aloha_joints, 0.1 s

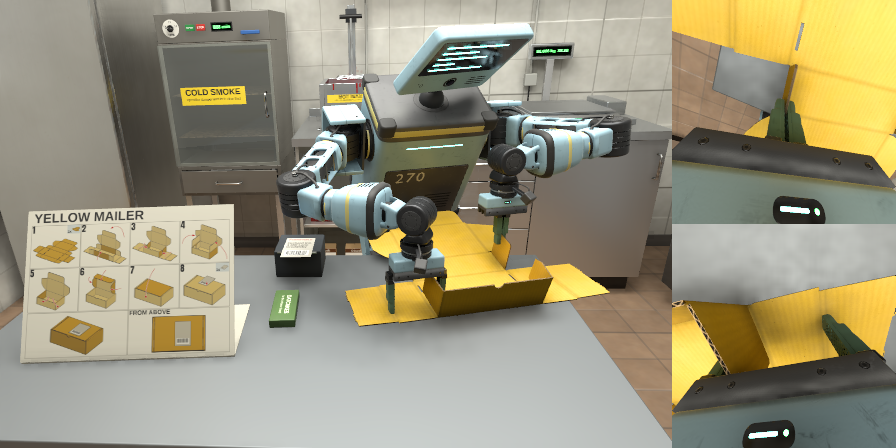R joints 109 35 -82 87 -101 89 -127, 577 -197 15, 3 0 -100, -2 -100 0, 101. L joints 127 31 -96 120 -90 84 -92, 415 89 71, 4 -1 -100, -2 -100 1, 2. Torso joints 348. Base. Camera 1451 -527 583, -91 16 -37, 19 98 -4
[2.212, 0.533, -1.681, 2.099, -1.566, 1.468, -1.598, 0.02, 1.910, 0.615, -1.438, 1.524, -1.758, 1.556, -2.222, 0.91, 0.348, 0.000, 0.000, 0.000]

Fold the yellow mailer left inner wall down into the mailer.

[2.209, 0.502, -1.669, 1.923, -1.383, 1.509, -1.754, 0.04, 1.895, 0.601, -1.449, 1.491, -1.754, 1.552, -2.237, 0.91, 0.348, 0.000, 0.000, 0.000]
